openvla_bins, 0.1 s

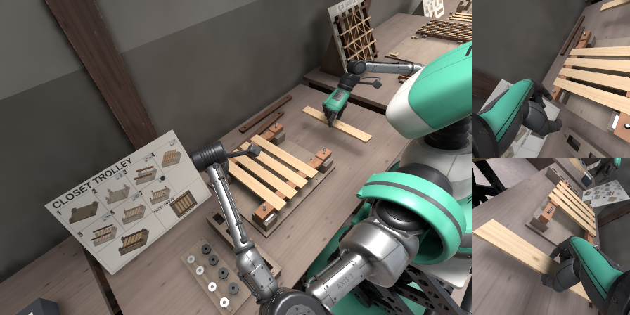R 420 -154 968, 16 63 76, -75 58 -32, 22, tips 16 21 124, 15 72 125, 6 45 63, -10 42 56, -22 42 51. L -39 51 698, 10 67 74, 15 72 -68, 30, tips 15 -16 124, 15 -78 125, 6 -44 74, -10 -40 66, -21 -39 60. Base. Camera 758, -10 -67 -73

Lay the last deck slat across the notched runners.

112 132 119 129 128 127 20 128 128 128 128 128 128 128 128 128 128 128 128 128 128 128 128 128 128 128 128 128 80 128 128 128 128 128 128 128 128 128 128 128 128 128 128 128 128 128 128
